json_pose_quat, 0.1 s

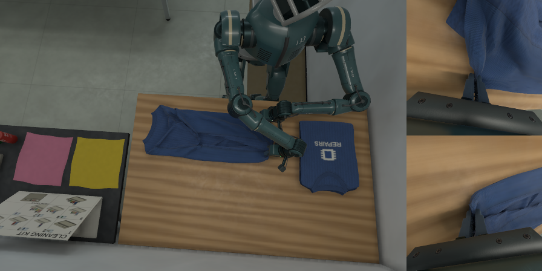R 515 -18 820, -3 -37 -93, -10 -92 37, 7. L 340 -17 796, -2 -21 -98, -9 -97 21, 4. Base. Camera 679 -329 2018, -22 0 -98, 3 100 -1
{"right": {"position": [0.515, -0.018, 0.820], "rotation": [0.190, 0.980, -0.050, -0.007], "gripper": 0.007}, "left": {"position": [0.340, -0.017, 0.796], "rotation": [0.105, 0.993, -0.047, -0.004], "gripper": 0.004}, "base": [0.000, 0.000, 0.000]}

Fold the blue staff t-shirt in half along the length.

{"right": {"position": [0.515, -0.018, 0.830]}, "left": {"position": [0.339, -0.015, 0.809], "rotation": [0.118, 0.992, -0.047, -0.003], "gripper": 0.000}}
